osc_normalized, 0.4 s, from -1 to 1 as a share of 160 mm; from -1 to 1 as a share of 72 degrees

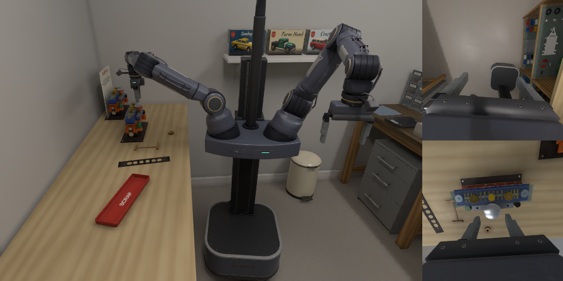R -146 -639 214, 0 0 -100, -98 -18 0, 56. L 495 236 321, 0 0 -100, 0 -100 0, 110. Base. Camera 1243 -130 697, -88 -6 -47, -7 100 1

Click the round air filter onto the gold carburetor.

[-0.039, 0.233, 0.302, 0.000, 0.000, 0.000, -0.49, 0.000, 0.003, -0.001, 0.000, 0.000, 0.000, -1.00, 0.000, 0.000, 0.000]
